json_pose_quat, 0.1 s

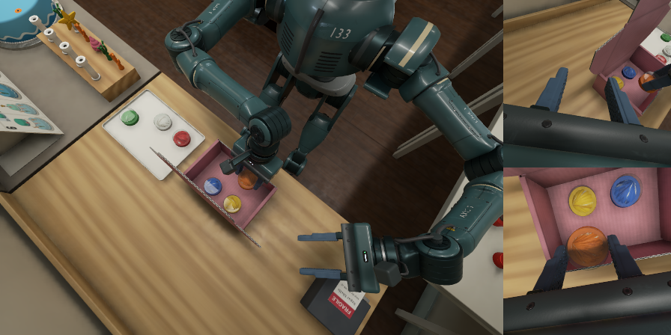R 491 71 125, 26 -2 -96, -7 -100 0, 53. L 573 269 224, 52 -72 -47, -81 -59 -1, 50. Base. Camera 626 155 698, -27 -16 -95, -59 81 3
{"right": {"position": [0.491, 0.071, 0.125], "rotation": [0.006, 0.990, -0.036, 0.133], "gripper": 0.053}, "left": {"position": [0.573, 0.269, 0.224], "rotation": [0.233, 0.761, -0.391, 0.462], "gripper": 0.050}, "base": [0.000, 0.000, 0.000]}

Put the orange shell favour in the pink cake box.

{"right": {"position": [0.491, 0.071, 0.121], "rotation": [0.005, 0.990, -0.036, 0.133], "gripper": 0.047}}
